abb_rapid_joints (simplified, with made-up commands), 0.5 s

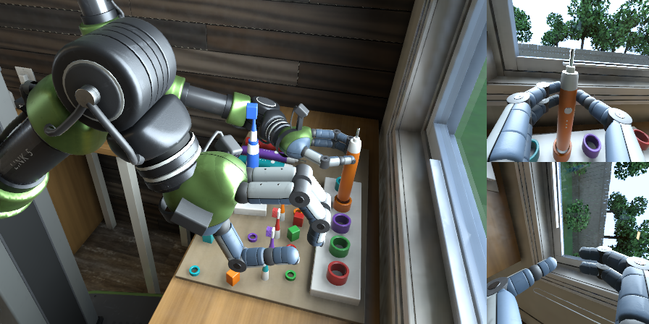R joints 10 -11 141 -1 -105 -3, 501 -299 341, 89 -15 -43, 43 -3 90, 29, tips 0 -24 129, 12 23 131, -12 23 131. L joints 3 2 71 97 -64 -18, 636 96 177, 94 -35 -1, -35 -94 0, 17, tips 0 18 144, 12 -16 146, -12 -17 146. Torso joints 763. Base. Camera 446 -545 623, -4 80 -60, 100 5 1
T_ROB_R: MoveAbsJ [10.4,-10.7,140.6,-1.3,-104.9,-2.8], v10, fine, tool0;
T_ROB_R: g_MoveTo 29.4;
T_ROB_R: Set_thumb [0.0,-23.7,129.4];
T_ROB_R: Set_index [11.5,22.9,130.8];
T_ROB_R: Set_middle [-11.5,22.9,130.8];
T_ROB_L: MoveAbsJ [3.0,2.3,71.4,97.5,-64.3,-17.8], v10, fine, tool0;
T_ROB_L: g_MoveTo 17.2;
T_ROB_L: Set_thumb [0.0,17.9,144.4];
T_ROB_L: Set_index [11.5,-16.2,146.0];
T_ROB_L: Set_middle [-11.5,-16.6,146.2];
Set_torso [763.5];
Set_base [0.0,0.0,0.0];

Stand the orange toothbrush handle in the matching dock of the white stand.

T_ROB_R: g_MoveTo 29.7;
T_ROB_R: Set_thumb [0.0,-23.6,129.6];
T_ROB_R: Set_index [11.5,22.7,131.1];
T_ROB_R: Set_middle [-11.5,22.7,131.1];
T_ROB_L: MoveAbsJ [2.9,4.1,64.6,99.8,-64.9,-23.1], v60, fine, tool0;
T_ROB_L: g_MoveTo 2.8;
T_ROB_L: Set_thumb [0.0,-1.0,136.4];
T_ROB_L: Set_index [11.5,-0.3,140.0];
T_ROB_L: Set_middle [-11.5,0.2,139.4];
Set_base [0.1,0.0,0.0];
